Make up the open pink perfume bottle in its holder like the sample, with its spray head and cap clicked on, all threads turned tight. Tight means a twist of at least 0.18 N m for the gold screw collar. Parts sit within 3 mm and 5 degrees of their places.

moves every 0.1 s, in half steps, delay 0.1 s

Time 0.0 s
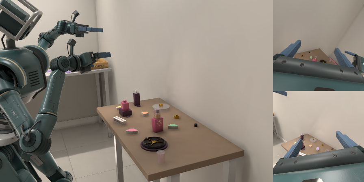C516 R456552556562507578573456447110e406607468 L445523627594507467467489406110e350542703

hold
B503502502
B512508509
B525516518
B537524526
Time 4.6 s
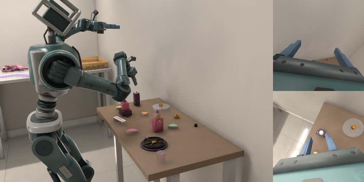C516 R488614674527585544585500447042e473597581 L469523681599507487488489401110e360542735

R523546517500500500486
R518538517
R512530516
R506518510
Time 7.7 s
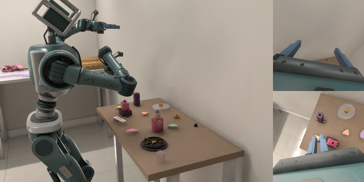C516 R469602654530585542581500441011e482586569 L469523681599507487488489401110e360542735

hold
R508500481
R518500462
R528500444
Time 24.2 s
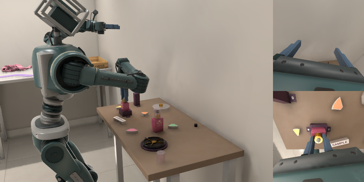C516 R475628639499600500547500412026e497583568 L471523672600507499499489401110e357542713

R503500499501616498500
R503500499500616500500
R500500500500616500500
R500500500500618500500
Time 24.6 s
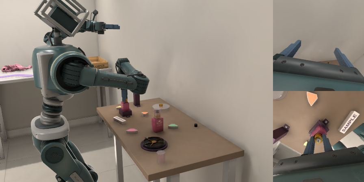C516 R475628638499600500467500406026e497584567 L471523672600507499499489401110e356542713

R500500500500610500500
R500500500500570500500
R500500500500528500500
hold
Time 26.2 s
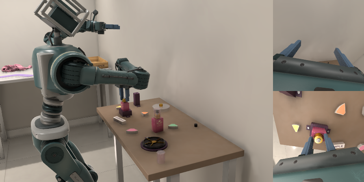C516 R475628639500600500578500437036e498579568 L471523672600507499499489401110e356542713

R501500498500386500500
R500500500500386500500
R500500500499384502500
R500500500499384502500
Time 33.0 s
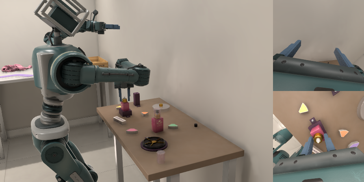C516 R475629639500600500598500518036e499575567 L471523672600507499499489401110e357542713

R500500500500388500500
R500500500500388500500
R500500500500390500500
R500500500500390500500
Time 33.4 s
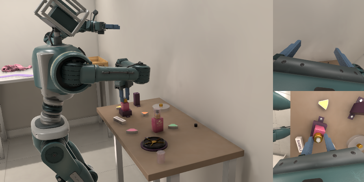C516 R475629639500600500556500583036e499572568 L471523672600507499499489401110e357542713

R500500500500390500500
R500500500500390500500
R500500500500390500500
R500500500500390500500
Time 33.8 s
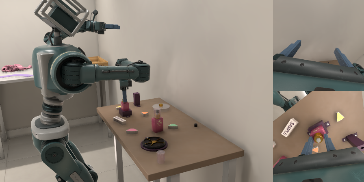C516 R475629639500600500482500598036e499570568 L471523672600507499499489401110e357542713

R500500500498388499500
R500500500498388499500
R500500500500390500500
R500500500500396500464
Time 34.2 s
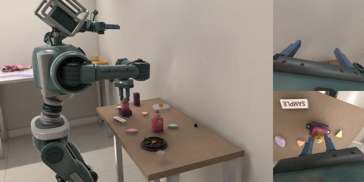C516 R475629639500600500417500556036e499569568 L471523672600507499499489401110e357542713

R500500500500432500500
R500500500500478500500
R502500501500538500500
R500500500500584500500e499510502
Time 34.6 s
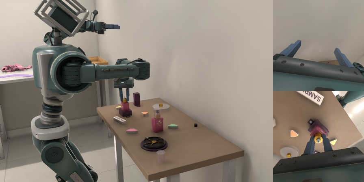C516 R475629639500600500403500523026e500568568 L471523672600507499499489401110e357542713

R500500500500606500500
R500500500500612500500
R502500501500612500500
R502500501500612500500
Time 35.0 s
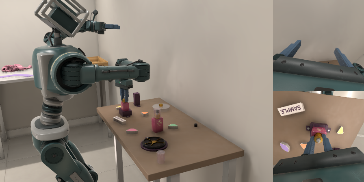C516 R475629638500600500444500583026e499570568 L471523672600507499499489401110e356542713

R500500500500612500500
R500500500501612498500
R500500500503612499500e498514499
R500500500503612499500
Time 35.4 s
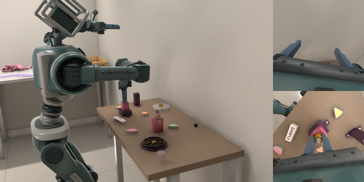C516 R475629638500600499520501598026e499571568 L471523672600507499499489401110e356542713

R502500501502612501500
R501500503500612500500
R501500503500612500500
R499500502501612498500
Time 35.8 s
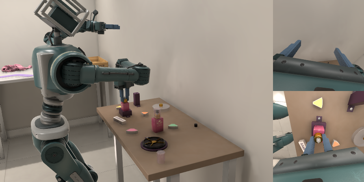C516 R475629638499600499584501554026e499574568 L471523672600507499499489401110e357542713

R500500500501614498500
R500500500501612498500
R502500501500612500500
R502500501500612500500e496520498
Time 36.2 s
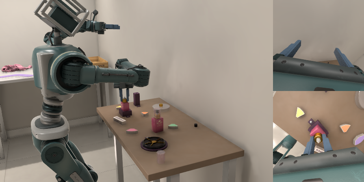C516 R475629639500600500597500477026e499576568 L471523672600507499499489401110e356542713

R500500500500612500500
R500500500501612498500
R500500500501612498500
R500500500500612500500
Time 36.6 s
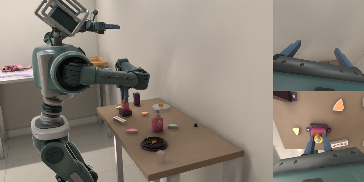C516 R475629639500600500552500414026e498579567 L471523672600507499499489401110e357542713

R500500500500612500500
R500500500500612500500
R500500500500614500500
R500500500500606500500
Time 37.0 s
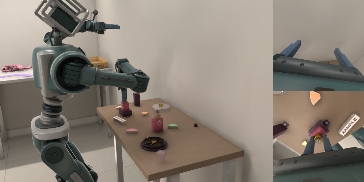C516 R475629638500600500475500403026e497582568 L471523672600507499499489401110e357542713

R499502502500570500500
hold
hold
hold
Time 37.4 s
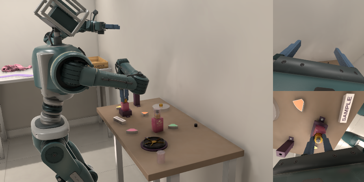C516 R475629638500600500439500420026e496585568 L471523672600507499499489401110e357542713

R502500501500502500516
hold
hold
hold
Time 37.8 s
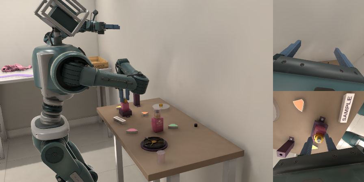C516 R475629639500600500439499421042e496585568 L471523672600507499499489401110e357542713

R501486498501498498500
R503462499501496498500
R522450485501490494500e519454485
R555462461499482488500e529448459
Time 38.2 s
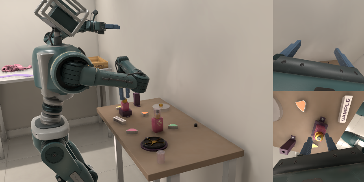C516 R476624638501600500440501420042e497583568 L471523672600507499499489401110e357542713

R585482444501478485500e532468428
R596500436501478485500e526488418
R597508434500478484500e521490414
R598512432497478485500
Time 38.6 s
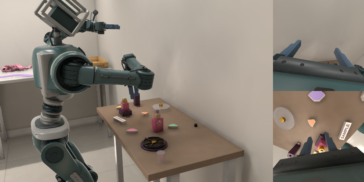C516 R493621627511599502453507412042e503576556 L471523672600507499499489401110e357542713

R600512433497480485500
R600512433497480485500
R599510435497478485500
R597510434497478485500
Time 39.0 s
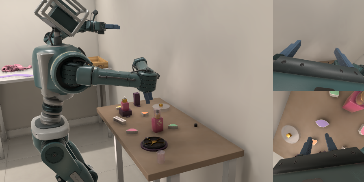C516 R511623615520598503466509406042e505574539 L471523672600507499499489401110e357542713

R600510433497480485500
R600510433495480484500
R598510432495480484500
R598510432495480484500
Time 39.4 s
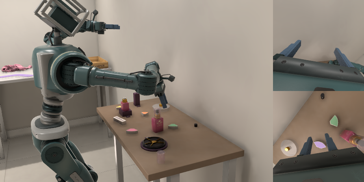C516 R533626599532595504484509402042e504573525 L471523672600507499499489401110e357542713

R597514434493480483500
R598518437493480483500
R593532446493480483500
R583554456492478482500
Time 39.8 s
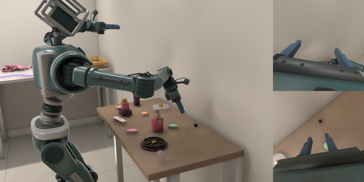C516 R554629586542591505499506400042e502573515 L471523672600507499499489401110e356542713

R563564472491480484500
R540558490493486487500
R521540500498492492500
R508522502
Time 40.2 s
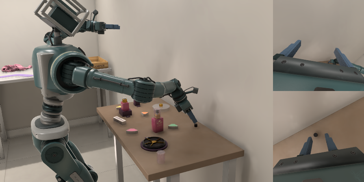C516 R565641581550586506512500401042e501577514 L471523672600507499499489401110e356542713

hold
R499500502
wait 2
R506510510
R512522520498500499488
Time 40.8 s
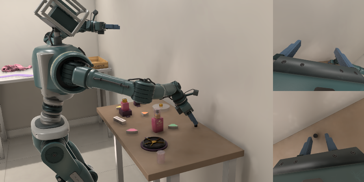C516 R566642581551586507513500401042e500578515 L471523672600507499499489401110e356542713

R515530522
R516528513
R510518503
hold
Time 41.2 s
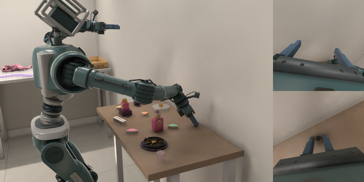C516 R569647584551586506513499401030e501581520 L471523672600507499500489401110e357542713

R500500500
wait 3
R500500500502500501470
hold
R500500500500500500500
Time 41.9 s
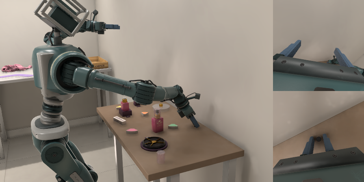C516 R569648584551586506513500401030e501582520 L471523672600507499499489401110e356542713

hold
hold
hold
R499486502500496500500
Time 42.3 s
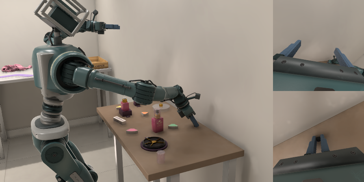C516 R569648584551586506513500401015e501582520 L471523672600507499499489401110e357542713

R496460503499492502500
R484436509498484504500
R458426523498474504500
R433436536497468505500
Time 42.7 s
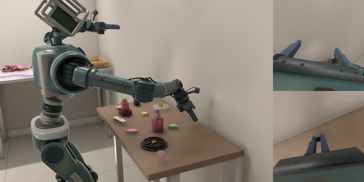C516 R567639586549587510521499402015e502578518 L471523672600507499499489401110e357542713

R414456547497470505500
R404474551500472504500
R401482553500472504500e501490498
R401482553500472504500e503490506
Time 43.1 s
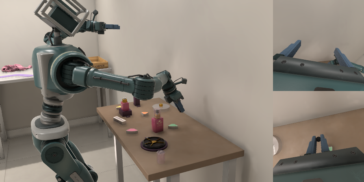C516 R549630595544588519541499409015e501574514 L471523672600507499499489401110e356542713

R400482555499472502500e505492512
R399482552499472502500e506494514
R399482552499472502500e507494520
R399482552502472501500
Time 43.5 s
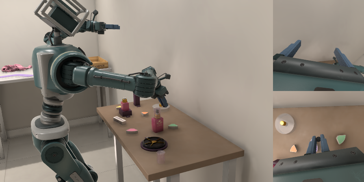C516 R528626606538589527559499419015e502573516 L471523672600507499499489401110e357542713

R401482553502472501500
R401480553502472501500
R401480553503472499500
R401482553503472499500
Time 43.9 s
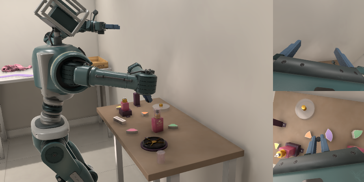C516 R507622617531588535574500433015e504572523 L471523672600507499500489401110e357542713

R399482552503472499500e507494558
R402484552504474497500e504492568
R404490551504474497500
R417494544504478497500
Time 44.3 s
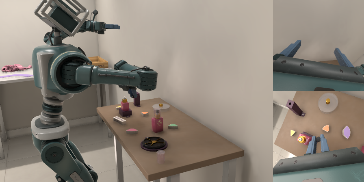C516 R487619628525587543585500448015e505572536 L471523672600507499500489401110e357542713

R436496534501482498500
R459498521501488498500
hold
hold
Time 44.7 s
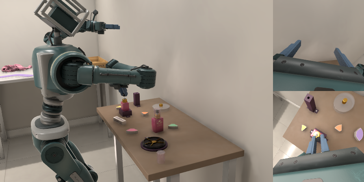C516 R475618634522586546591500458015e505572546 L471523672600507499500489401110e356542713

hold
R500500500
R499500502
R501500512
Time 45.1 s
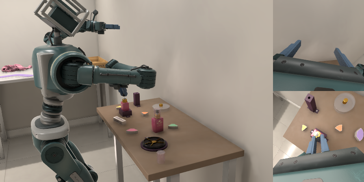C516 R475618634522586546591500458015e505572547 L471523672600507499499489401110e357542713

R502500522
R502500526
R502500522
R501502512
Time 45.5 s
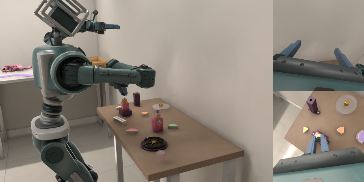C516 R475618639522586546591500458015e504572550 L471523672600507499500489401110e357542713

R500504504
R500510500
R500516500
R500522500
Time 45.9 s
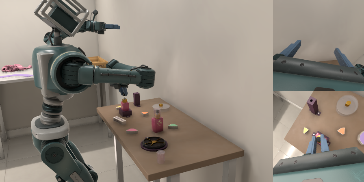C516 R475619640522586546591500458015e504573551 L471523672600507499499489401110e357542713

R500526500
R501530498
R501536498
R501532498
